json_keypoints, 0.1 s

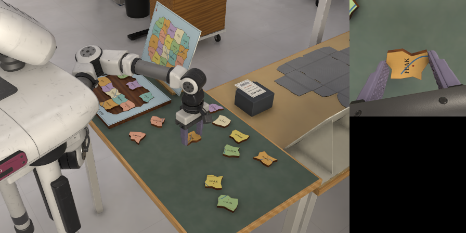R 641 -133 70, 0 0 -100, -100 10 0, 61. Base. Camera -172 -760 973, 59 51 -62, 65 -76 -1
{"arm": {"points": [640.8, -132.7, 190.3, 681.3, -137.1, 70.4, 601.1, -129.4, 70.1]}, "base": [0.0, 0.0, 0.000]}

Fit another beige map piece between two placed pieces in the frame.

{"arm": {"points": [661.4, -71.4, 190.4, 697.2, -74.8, 70.6, 626.6, -68.6, 70.3]}, "base": [-0.1, 0.1, 0.000]}
